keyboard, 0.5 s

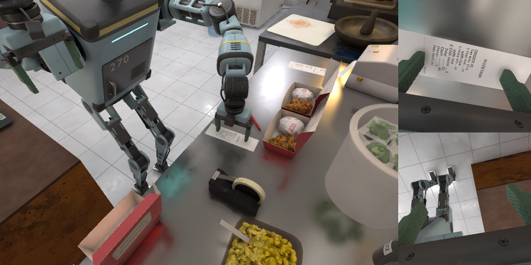R -356 300 479, 0 100 0, -58 0 -81, 110. L 97 649 592, 0 100 0, 87 -1 -49, 105. Camera 670, -3 73 68, 100 4 0

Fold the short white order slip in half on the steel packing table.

L> f9
